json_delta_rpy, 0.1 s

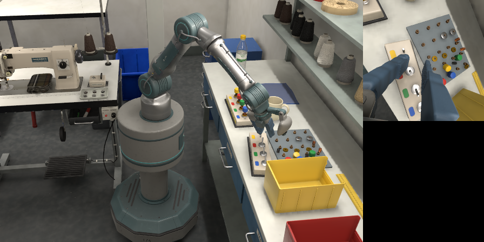R 569 -269 101, 35 32 -88, 85 -50 16, 34. Camera 357 -1580 1025, -10 82 -56, 99 12 0

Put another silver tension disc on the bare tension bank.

{"arm": {"position": {"x": 13.1, "y": 6.8, "z": -1.8}, "rotation": {"roll": -1.2, "pitch": 0.7, "yaw": -3.9}}}
